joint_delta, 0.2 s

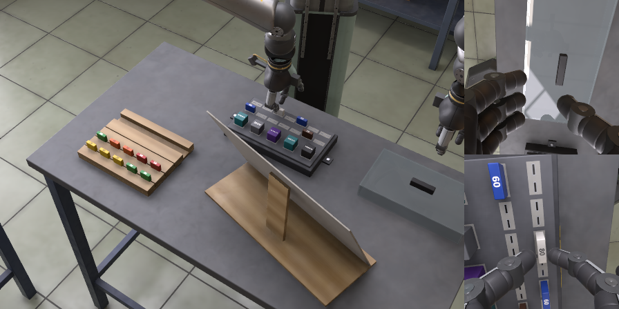R joints 82 30 -112 115 -68 -12 21, 375 -110 936, -8 3 -100, -88 46 9, 11, tips 0 -15 144, 23 80 144, 0 14 146, -23 81 144. L joints 105 33 -124 82 -70 17 -69, 587 278 1056, -6 3 -100, 89 -45 -7, 29, tips 0 24 145, 23 -23 147, 0 -23 147, -23 -23 147. Torso joints 890. Base. Camera 1553 -99 2075, -65 -8 -76, -11 99 -1

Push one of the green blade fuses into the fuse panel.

R524538499520494518482503t500499501i500513492m500501501r500512492 L499500500500500500500501t500500500i500500500m500500500r500500500 B500500500
